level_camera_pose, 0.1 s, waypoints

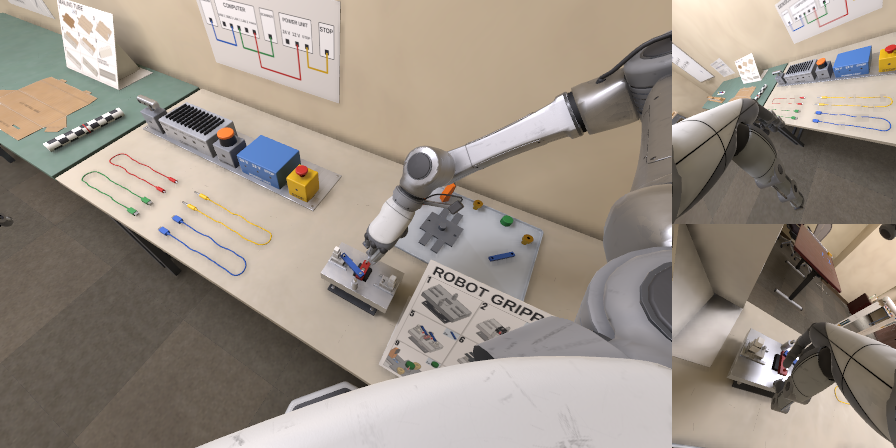R 114 597 350, 0 99 13, -70 9 -71, 13, tips 16 30 122, 18 71 124, 7 47 80, -11 43 71. L -506 357 205, 0 100 0, 30 0 -95, 104, tips 9 10 133, 25 -112 135, 6 -113 135, -11 -113 131. Base. Camera 729, 0 81 59, 100 0 0
R529649337500599513430509429013t500500500i500500500m500500500r500500500 L374589301500600500530500405104t500500500i500500500m500500500r500500500 B500500500

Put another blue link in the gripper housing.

R552652341498600509452507413013m500500499 B499500500
